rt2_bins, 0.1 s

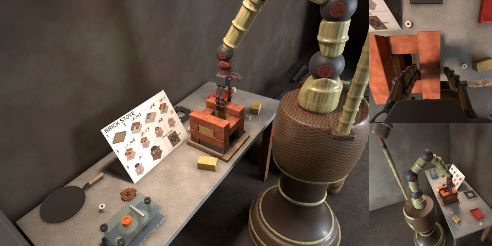R 448 -103 201, 0 0 -100, -45 -89 0, 78. Base. Camera 356 1072 949, 21 -78 -59, -98 -20 -9

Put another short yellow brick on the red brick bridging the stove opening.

0 123 121 140 128 128 119 104 128 128 128
